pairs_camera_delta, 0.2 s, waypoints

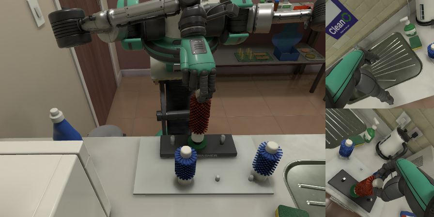R 98 -40 543, 3 76 65, 14 64 -76, 20, tips 15 30 125, 24 64 125, 6 64 125, -10 41 60, -21 41 54. L 457 -111 453, 4 76 64, -6 -64 76, 96, tips 15 12 123, 21 -106 124, 4 -106 125, -13 -107 122, -28 -104 102. Camera 546, -4 -76 -64

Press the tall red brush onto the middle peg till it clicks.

R: position x=+0 y=+1 z=+1 grip=-15 thumb thumb_x=+0 thumb_y=+6 thumb_z=-2 index index_x=+0 index_y=-3 index_z=+0 middle middle_x=+0 middle_y=-3 middle_z=-1 ring ring_x=+0 ring_y=+0 ring_z=+0 little little_x=+1 little_y=-1 little_z=+1 | L: position x=+0 y=+0 z=+0 rotation rx=-0.1 ry=+0.0 rz=+0.0
